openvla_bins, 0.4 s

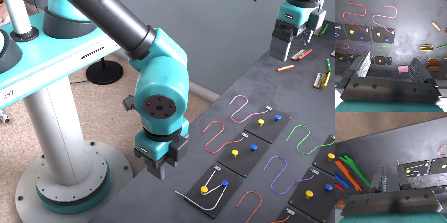R -11 104 683, -1 73 69, 64 -53 57, 30. L 279 -153 783, 0 73 69, 70 -49 52, 94. Camera 1405, 0 -73 -69

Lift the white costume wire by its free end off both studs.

149 156 158 127 124 125 80 128 128 128 128 128 128 255
